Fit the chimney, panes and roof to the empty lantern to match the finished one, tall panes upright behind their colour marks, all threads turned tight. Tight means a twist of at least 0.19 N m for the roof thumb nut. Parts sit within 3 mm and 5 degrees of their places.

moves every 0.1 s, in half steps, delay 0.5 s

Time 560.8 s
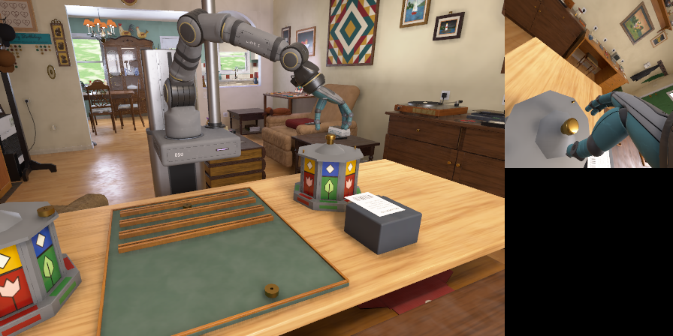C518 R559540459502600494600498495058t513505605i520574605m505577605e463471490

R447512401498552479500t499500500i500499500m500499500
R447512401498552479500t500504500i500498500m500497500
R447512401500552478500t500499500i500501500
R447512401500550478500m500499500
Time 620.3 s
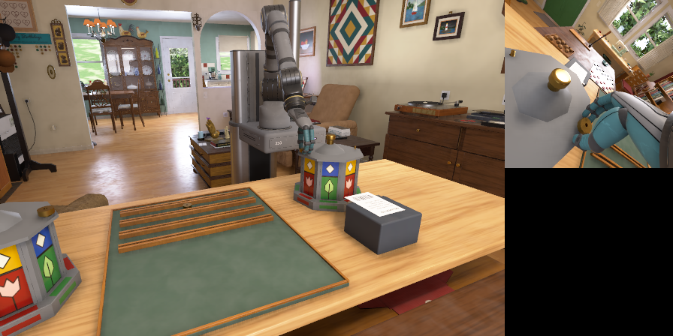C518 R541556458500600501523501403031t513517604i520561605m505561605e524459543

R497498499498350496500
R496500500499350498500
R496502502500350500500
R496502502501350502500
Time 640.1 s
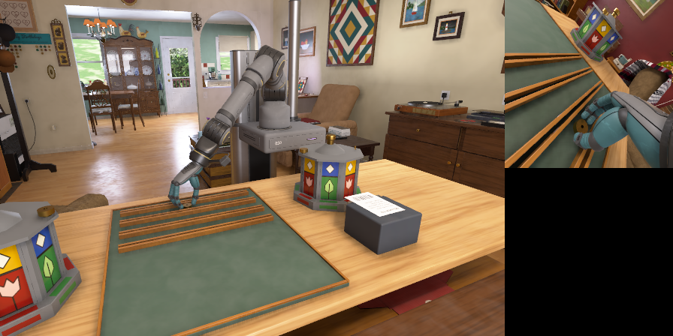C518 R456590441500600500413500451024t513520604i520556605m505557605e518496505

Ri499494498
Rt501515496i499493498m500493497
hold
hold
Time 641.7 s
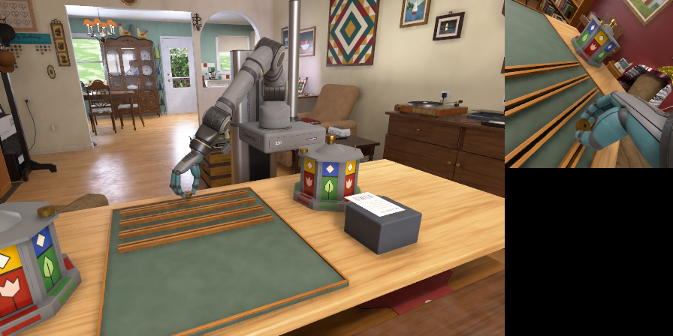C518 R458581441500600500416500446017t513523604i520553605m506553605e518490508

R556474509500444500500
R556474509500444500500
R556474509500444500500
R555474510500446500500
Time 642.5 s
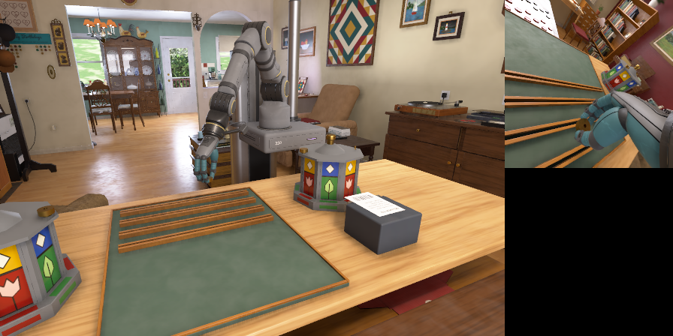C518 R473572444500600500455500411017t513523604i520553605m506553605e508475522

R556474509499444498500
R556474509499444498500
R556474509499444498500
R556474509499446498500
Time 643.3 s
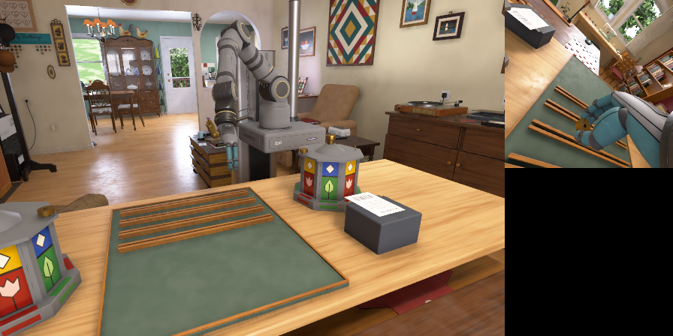C518 R490564448500600501511501401017t513523604i520553605m506553605e490474538

R555474510499444498500
R556476509502446499500
R556476509502446499500
R556476509502446499500
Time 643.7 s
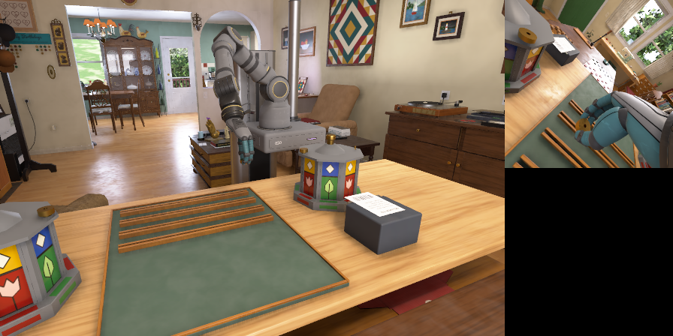C518 R499560450499600500539501408017t513523604i520553605m506553605e483478542

R556476509500444500500
R555476510499444498500
R556476509500444500500
R556476509500446500500
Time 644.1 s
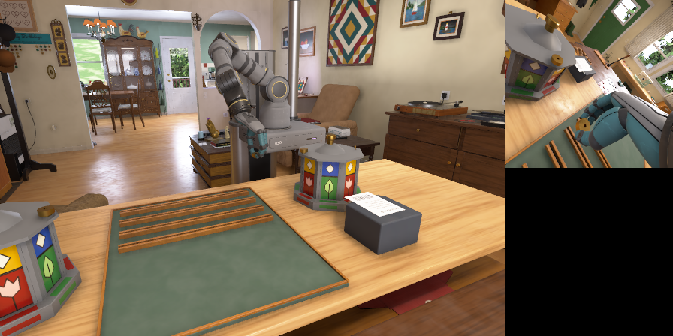C518 R507557451500600500564500423017t513523604i520553605m506553605e479483543

R557476511500446500500
R557476511500446500500
R556476512502446499500
R556476509502446499500
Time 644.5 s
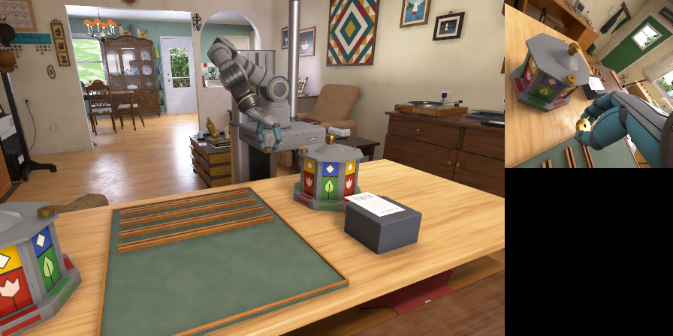C518 R515553453500600500584500445017t513523604i520553605m506553605e478486539

R555476510502444499500
R556476509500444500500
R557476511500444500500
R557476511500446500500
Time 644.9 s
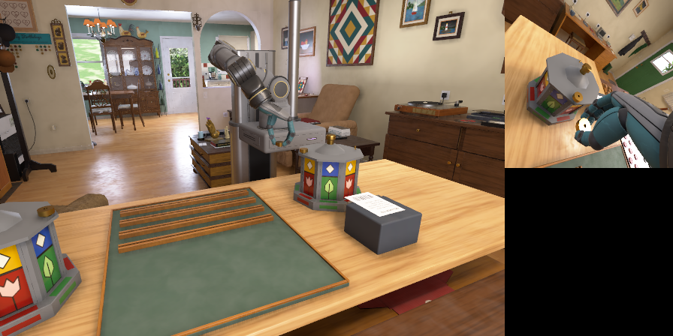C518 R524549455499600500596501472017t513523604i520553605m506553605e478489535

R555476510500446500500
R555476510500446500500e539516453
R555478510500446500500
R556480512500446500500
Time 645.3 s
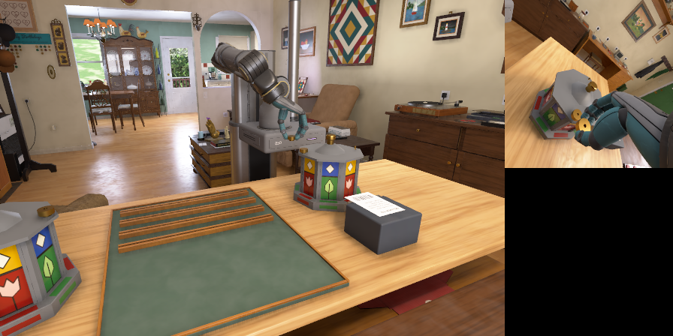C518 R532546456500600500600500501017t513523604i520553605m506553605e482492528

R555484510500446500500
R557486511500444500500
R556488509500444500500
R557490511500444500500
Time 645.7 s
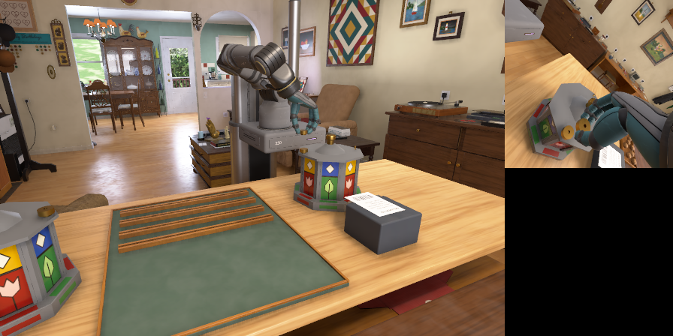C518 R541542458500600500596500529017t513523604i520553605m506553605e487493521

R555492510500446500500
R556494512500446500500
R555498510500446500500
R556498512500446500500
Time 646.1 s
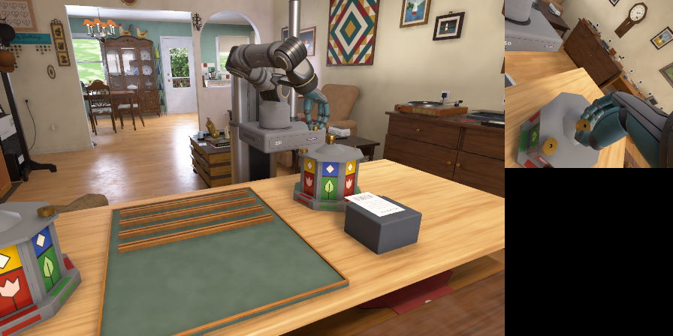C518 R549540460500600500583500556017t513523604i520553605m506553605e495495514

R556500512500446500500t500515496i499494499
R556502512500446500500
R556506512500444500500
R555512510500444500500
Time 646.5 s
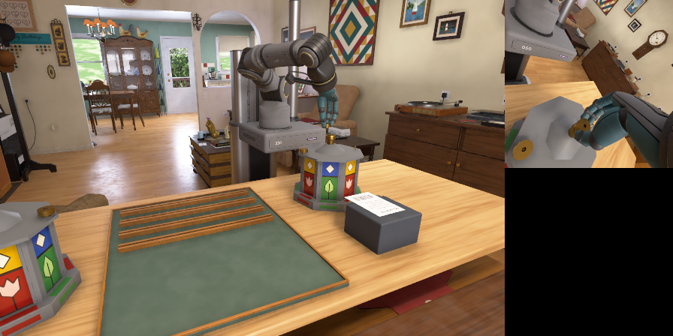C518 R558538462500600500563500577017t513523604i520553605m506553605e505497508

R555520510501446502500e592502495
R553524511501448502500e597488504
R548526509500454500500e592480513
R542528508498458501500e582486516
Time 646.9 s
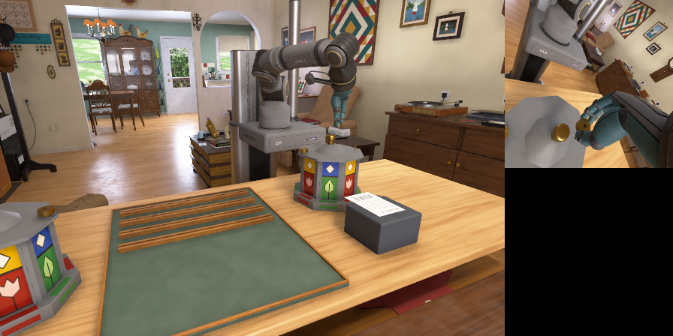C518 R566539463500600500539500592017t512524604i520553605m506554605e516499504

R531532504497468499500e559496510
R524536503497476499500e540504504
R513538503499486498500
R505534502500492500500
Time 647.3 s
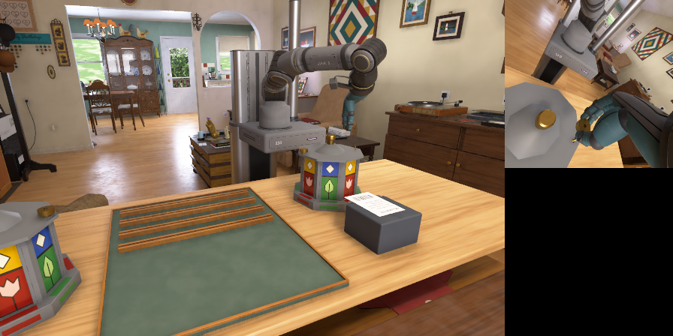C518 R575542465499600500511500599017t512524604i520553605m506554605e530500503

hold
R500512500
hold
hold
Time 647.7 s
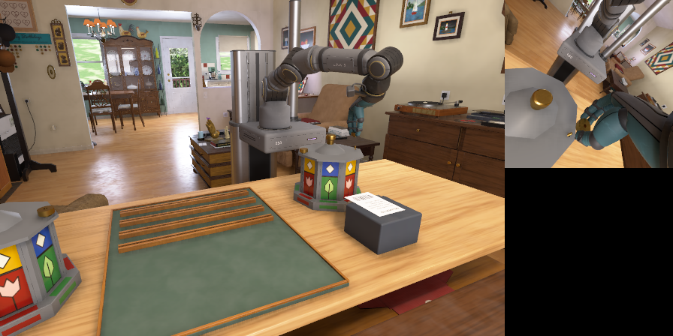C518 R580547466500600499493501600017t512524604i520553605m506554605e541499505

hold
R500502500501500502500
R499504498502500504500
R499510498503500505500
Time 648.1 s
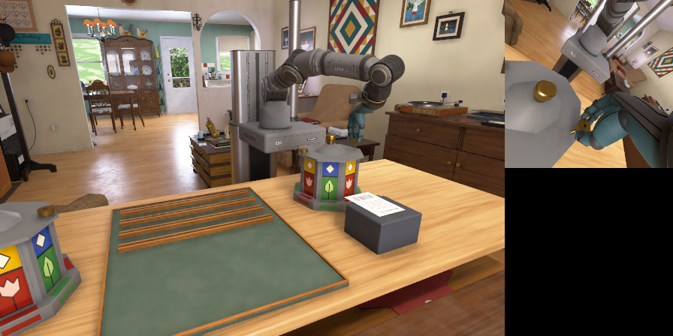C518 R580551466500600499491500600017t512524604i520553605m506554605e542500505

R498514496504500507500e526516502
R499516498
R500516500t502515496m499493498
R500514500
R499514498
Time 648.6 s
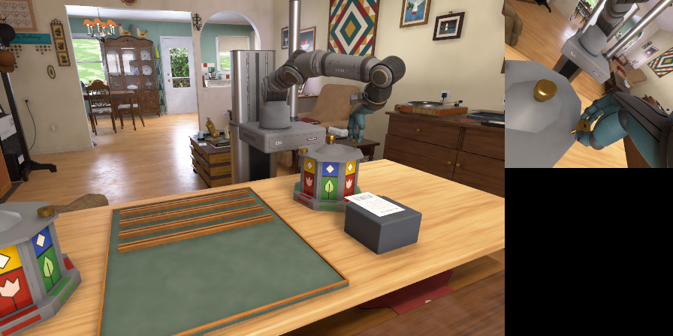C518 R580551466499600500491500600017t512524604i520553605m506554605e542500505

R499514498
hold
hold
hold
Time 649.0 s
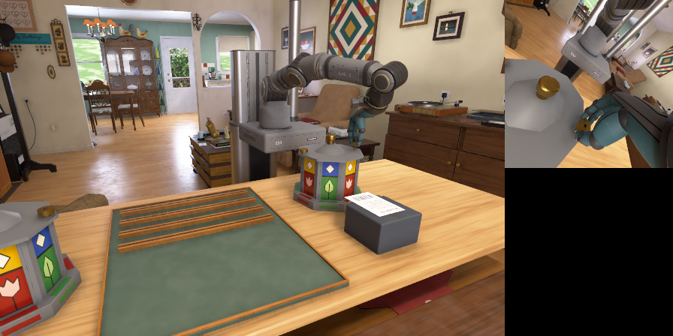C518 R580554466496600501491498600017t512524604i520553605m505554605e545502505

hold
R501500502500522500500
R499500503497546499500
R499500503496584500500
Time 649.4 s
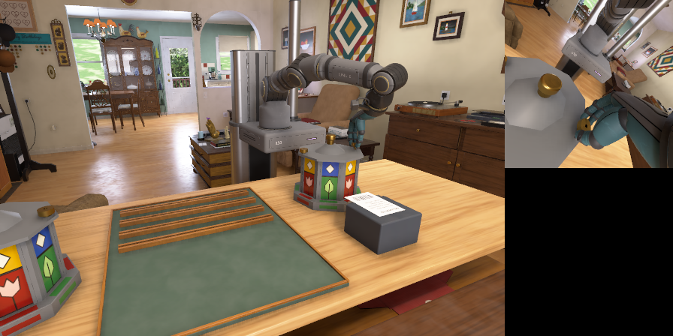C518 R580555466496600501491498600017t513524604i520553605m505554605e546503505

R501500502494612501500
R502500504496634500500
R502498504496644500500
R502498504495648498500
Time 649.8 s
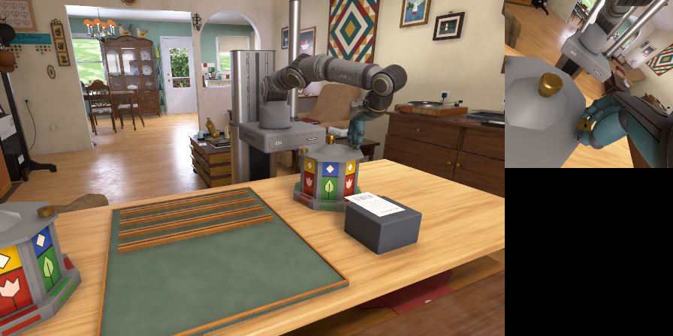C518 R580556466496600501495498600017t514524604i520553605m505553605e545503505

R501500502495648498500
R501500502495648498500t500516494m500495498
R500500500496648500500
R500500500496648500500
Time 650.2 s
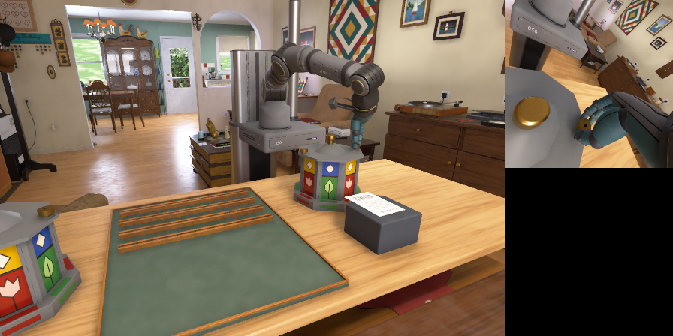C518 R580556466496600500549502587017t513523605i520552605m505553605e533494505

R499500498496648500500
R497500499496640500500
R497502499496630500500
R497500499496616500500
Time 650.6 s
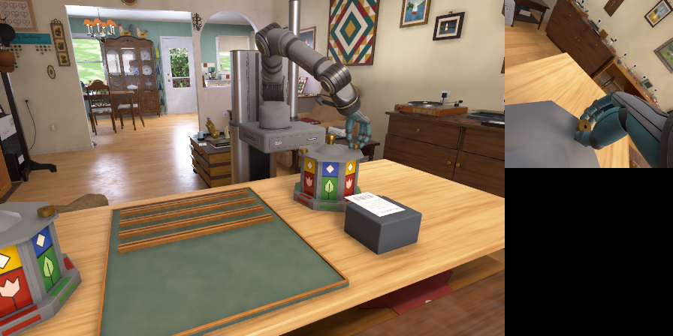C518 R581556466497600500596503527017t512523604i520551605m505553605e520479515

R497500499496598500500
R499500498496584500500t503513497i499494498m500492498e586484557
R499500498497574499500
R500500500497574499500
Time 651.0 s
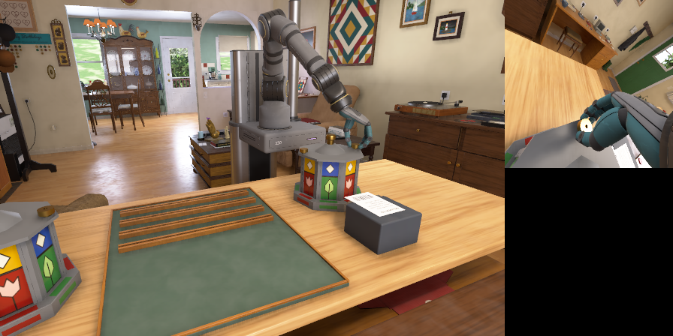C518 R581556466497600501588504452016t511524604i520552605m505554605e523466529

R500500500498582501500e589508546
R500500500496590502500
R497498499497604504500
R496498497496618505500
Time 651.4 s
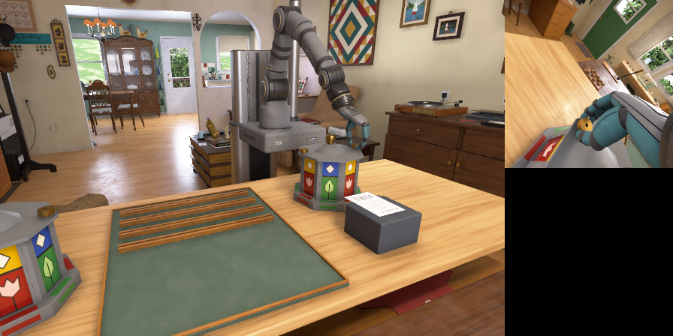C518 R580556466497600501551502414016t512525604i520553605m505555605e536460540

R496498497496634505500
R497498499496642505500
R498498501496646505500
R498500501497648504500
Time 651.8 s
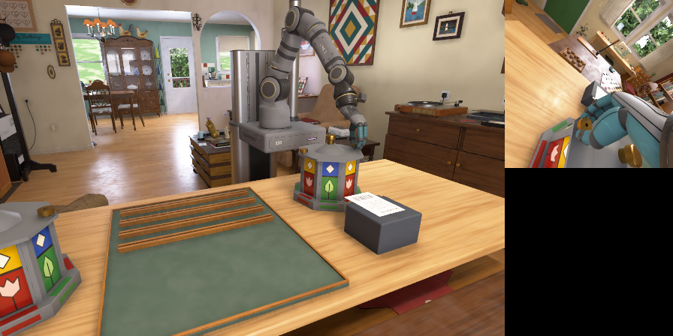C518 R580556466500600502510502401016t513525604i521554605m505555605e548461547

R497500504499648503500t499515495
R497500504501648502500
R498500505501636502500t500509498i499497499m500497499
R498500505503616501500t501501500i500501500m500499500
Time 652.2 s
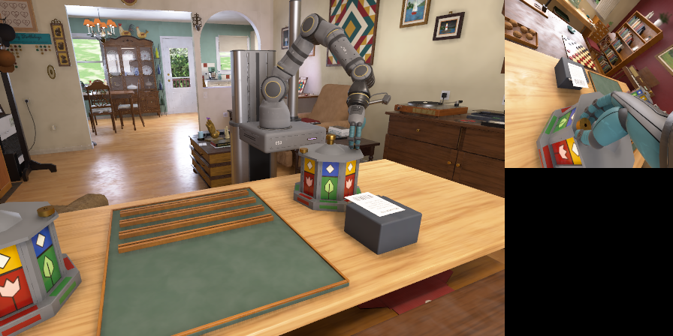C518 R580556466500600501444501417017t514524604i521553605m505554605e563467551

R500500504503586501500t501500500m500501500
R500500504503552501500t501499500i500502500m500502500
Rt501499500i500502500m500503500
Rt501498500i500503500m500503500
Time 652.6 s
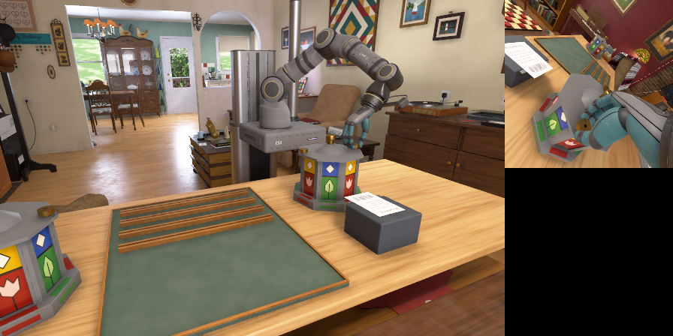C518 R580556466501600500402500481017t513523604i520552605m505553605e574480543

R500500500500492500500t500495500i500507500m500506500
R499500498500468500500t499496500
R499498498500436500500t499498500
R499498498500398500500
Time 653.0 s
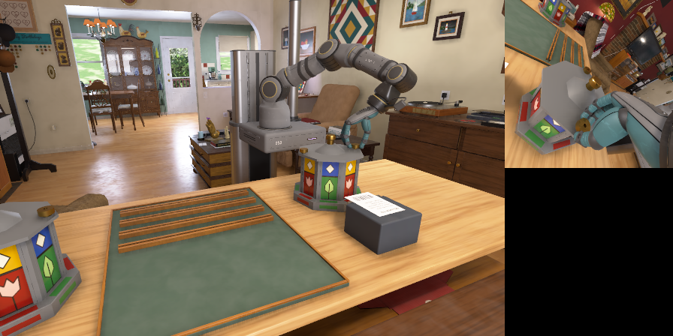C518 R580556466500600500403500526021t514521605i521554605m505554605e576490532

R497498499500370500500i499500500
R500498500500352500500
R500498500500344500500
R501498502500342500500
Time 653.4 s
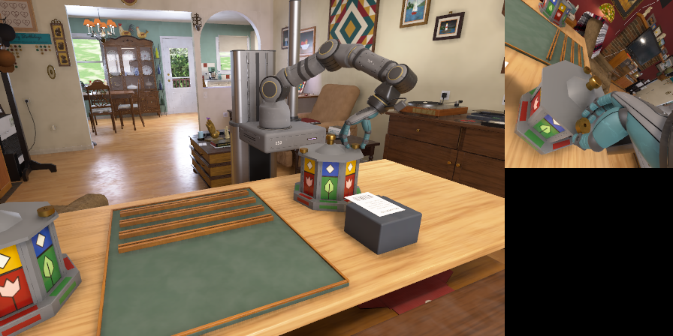C518 R580556466500600500402500520031t514517605i521561605m505560605e576491532

R503500501500342500500
R504502503500342500500
R504502503500354500500
R501500502499380498500
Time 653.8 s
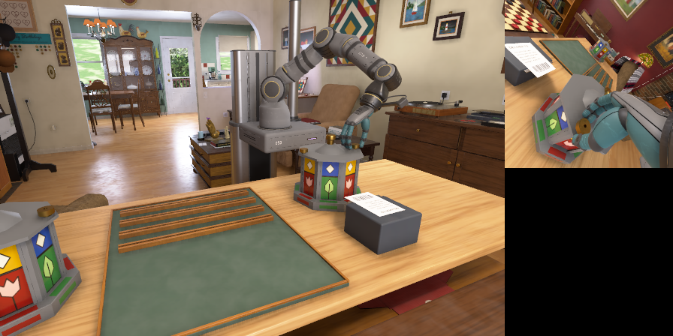C518 R580556466500600500410500456031t513517605i520561605m505561605e574480544

R500496500499408498500
R501496497499426498500
R501496497497434499500
R499496498497436499500
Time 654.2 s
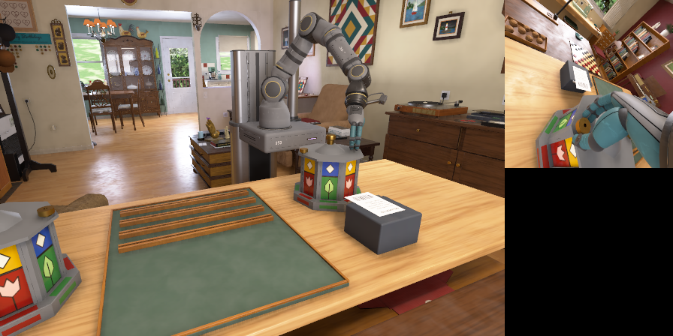C518 R580556466499600501472501404031t513517605i520561605m505561605e561466551

R499496498499436498500e419500461
R498496496499438498500
R501496497499438498500
R501496497499438498500e427514459
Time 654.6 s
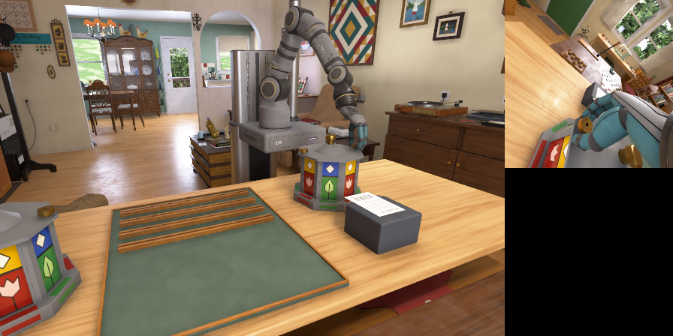C518 R580556466499600501523501403031t513517605i520561605m505561605e547461547

R501496497499424498500
R502496499501398497500
R502496499501372497500
R499492498500354496500
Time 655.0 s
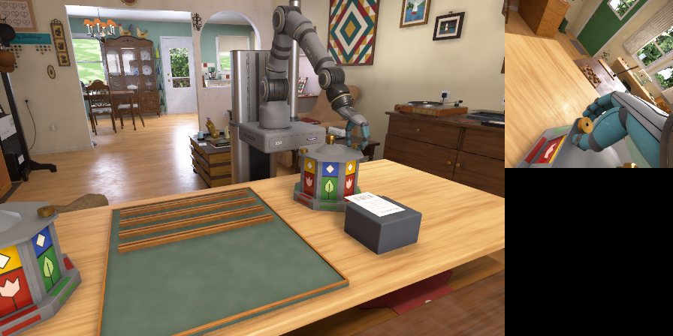C518 R580556466499600500553501415031t513517605i520561605m505561605e536460541

R496494497498346496500e454592402
R495496498499342498500
R495500498499342498500
R496502500500342500500
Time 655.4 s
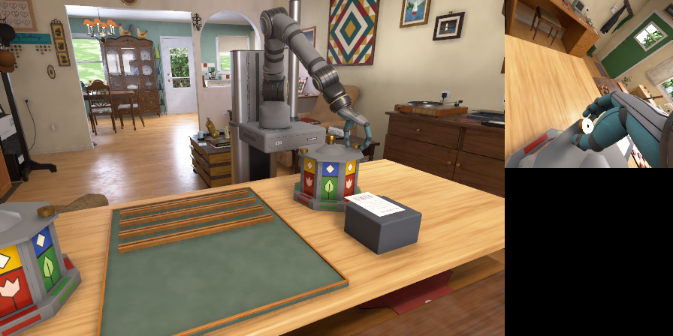C518 R581556467498600501583502445031t513517605i520561605m505561605e524463533

R494502501500354500500t499506500i500495500m500495500
R495502503501376502500t499511500i500490500m500490500
R496500502501408502500t500504499i500499500m500499500
R499500503501444502500t500507498i500499499m500499499
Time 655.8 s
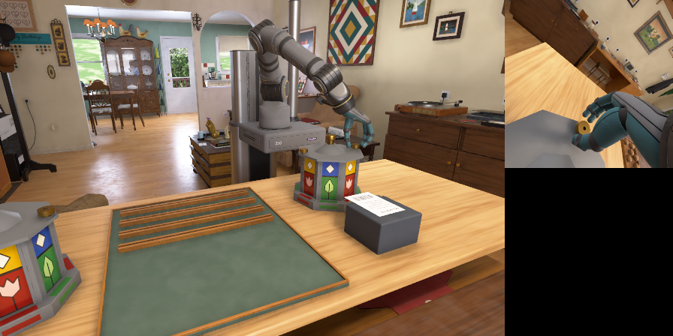C518 R581555466500600499598500522031t513517605i520561605m505561605e515476519

Rt501512496i500499499m500498498
Rt501516495i499495498m500495497
Rt501514496m500496498
Rt501516496i499495499m500495499
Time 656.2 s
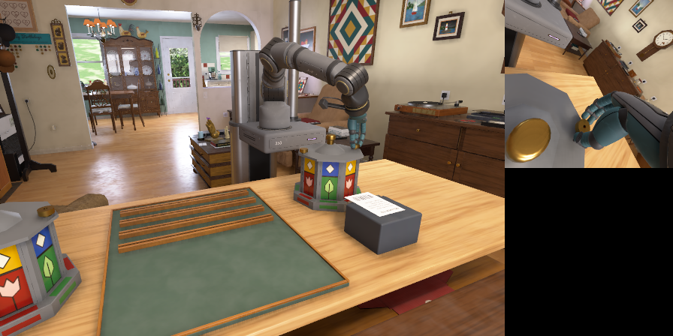C518 R580555466501600499556500583021t513521605i520555605m505555605e523491507

hold
hold
Ri500496499
R502498504501510502500
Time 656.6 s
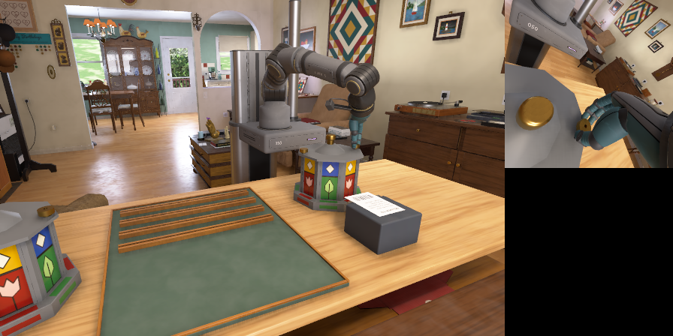C518 R580555466501600500541500591018t514523604i519554604m505555604e529495505

R504498503501530502500
R505498504501560502500
R505498504500596500500
R505498504500624500500
R505498504502640499500
R505498504502648499500
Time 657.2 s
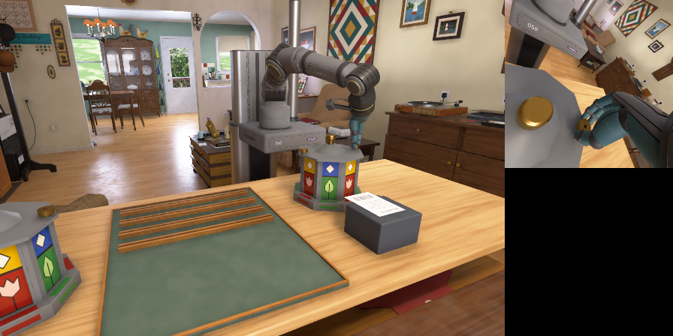C518 R580555466501600500542500591018t514523604i520554604m505554604e529495505

R504498503502650499500t501516495
R504500503502650499500
R504500503502650499500
R501500502502642499500
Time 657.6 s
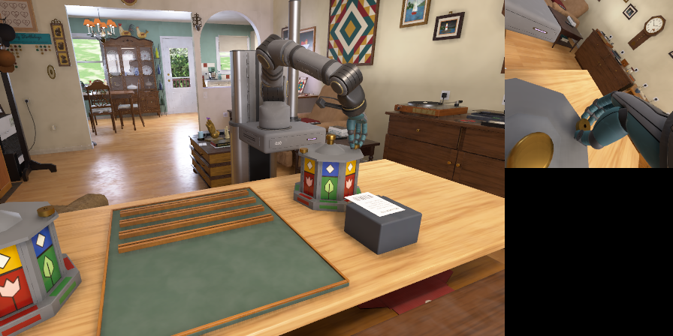C518 R580555466500600499579500562018t514523605i520554604m505554604e521488509

R501500502502626499500i500498499
R498500501500608500500
R498500501500596500500
R500498500497584499500t504516495
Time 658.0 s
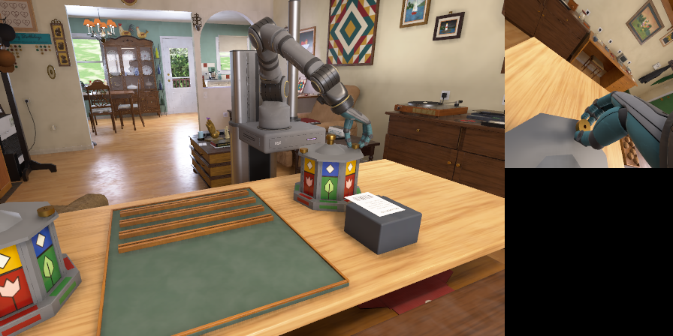C518 R581555466500600500600500490018t513523605i520553604m505553604e515474521

R500498500497576499500i499496500m500494498e585484555
R500498500498570496500
R499498498498566496500t505514496i499495499m500493497
R499498498499570498500e576504544
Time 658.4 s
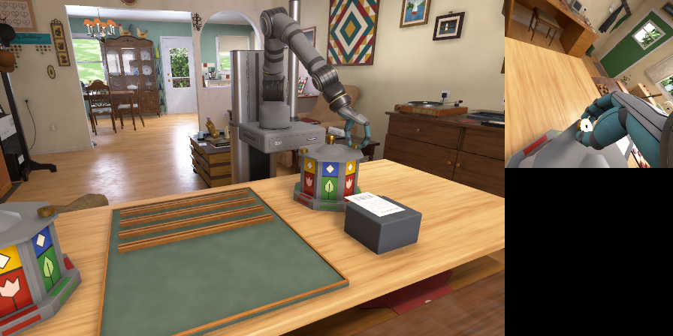C518 R581556466500600502574501432018t511524604i520554604m505555605e525463534

R499498498499584498500
R497496499497602499500
R497496499497620499500
R497496499496634502500e600546520
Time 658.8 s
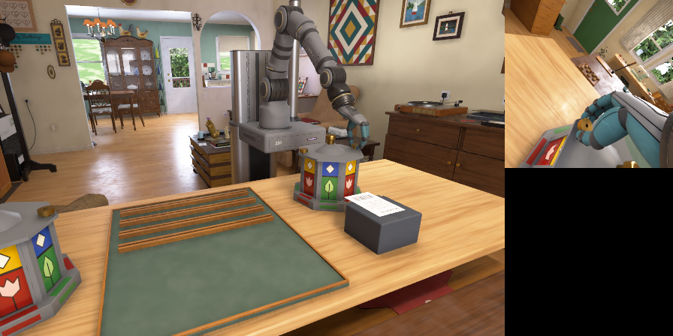C518 R581556466500600501542501409018t512525604i520555605m505556605e538460542

R496496500496642502500t500511496
R494496501498648501500
R495496503498648501500
R495498503500648500500t500513496i499494499m499491498
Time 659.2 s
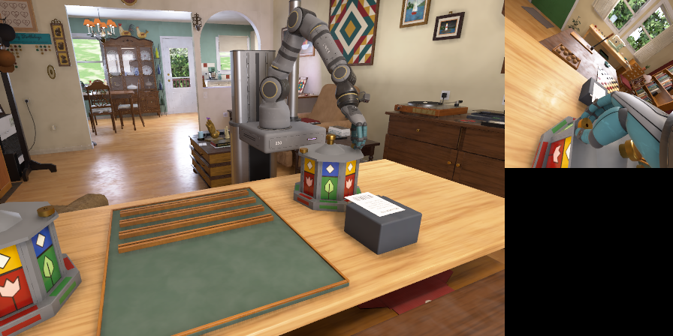C518 R581556466501600502500502400016t515526604i520555605m505556604e550461548

R496498505500648500500
R496498506500648500500
R496498506500646500500
R497498508502646499500t498513496m500494497
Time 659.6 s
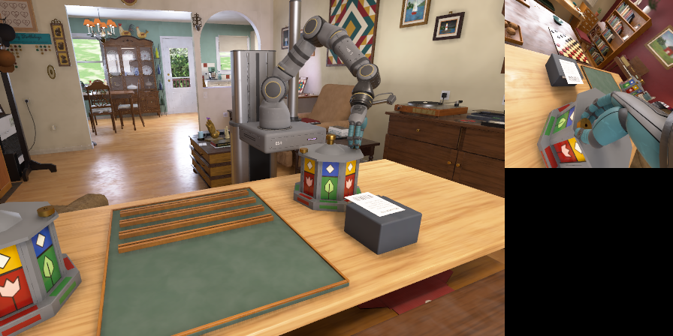C518 R581555466501600500433501426017t515526604i520555605m506556604e565469550

R497498508502630499500t499506498i500497499m500497499
R499498507504610498500t499500500i500501500m500501500
R498498505502576499500t500499500m500502500
R497496504502544499500t500499500i499502500m500503500
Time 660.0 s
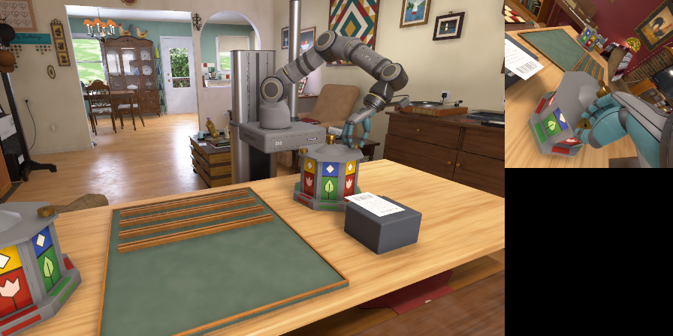C518 R580555466501600499400500495016t516525604i520554605m505554605e575483540

Rt500499500i500502500m500503501
Rt500498500i500504500m500504501
R497498499500486500500t498497499i500504500m500504500
R497500499500460500500t497497500
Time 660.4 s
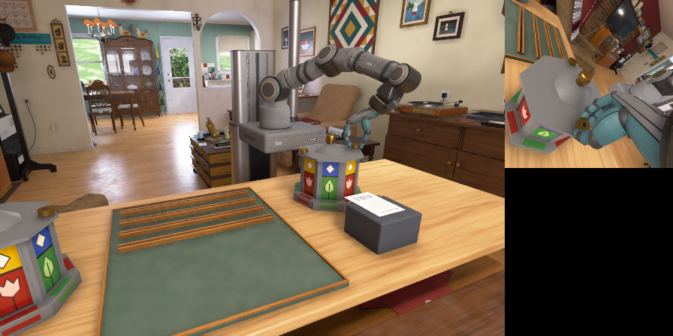C518 R581556466500600499418500558019t516523604i520555605m505554605e573495526

R499498498500424500500i500502500
R499498498500388500500
R499498498500364500500t499500500
R497498499500350500500
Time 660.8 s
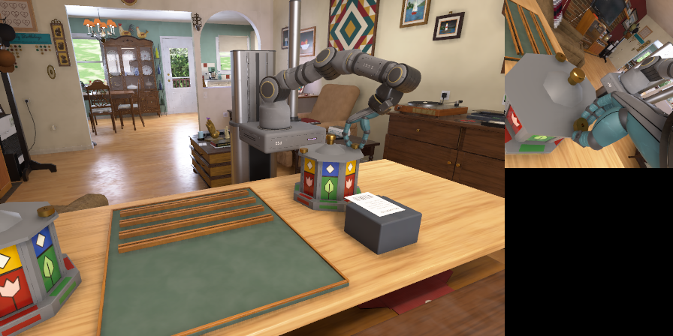C518 R581555467500600499427500568026t516520605i520558605m505558605e571498522

R497498499501344502500
R497498499501340502500
R500498500499340503500
R500498500500340500500
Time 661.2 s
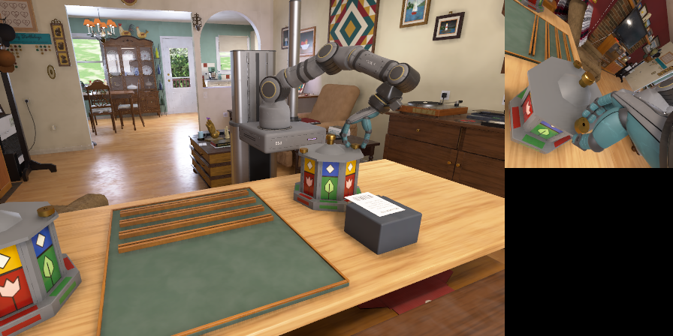C518 R580555466500600499406501535031t513517605i520561605m505560605e574493528

R503500501500340500500
R504500503500342500500
R504502503499360498500
R503500501499386498500
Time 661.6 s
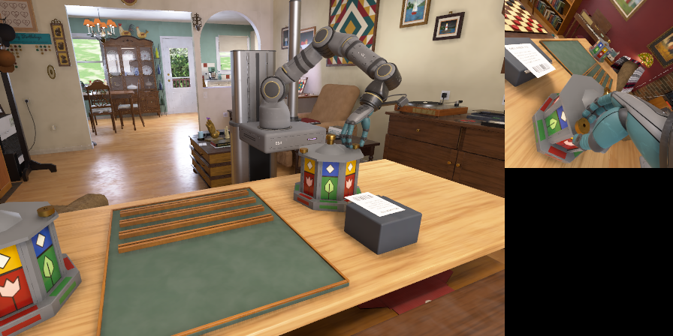C518 R580555466501600500410500456031t513518605i520561605m505560605e573479544

R500498500499410498500
R501496497499422498500
R499496498499428498500e425488464
R499496498499432498500
